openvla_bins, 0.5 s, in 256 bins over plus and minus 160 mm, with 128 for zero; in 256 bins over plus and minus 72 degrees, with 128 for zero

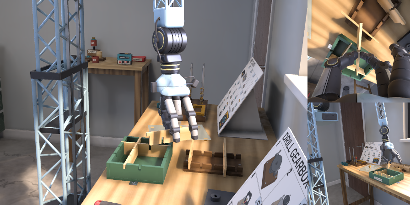R 55 81 1191, 2 98 18, 41 15 -90, 0, tips 0 -13 175, 30 96 176, 0 10 177, -30 95 176. Camera 516, 2 -96 -26

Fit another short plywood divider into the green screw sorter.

72 129 129 126 177 141 0 128 128 128 128 128 128 128 128 128 128 128 128
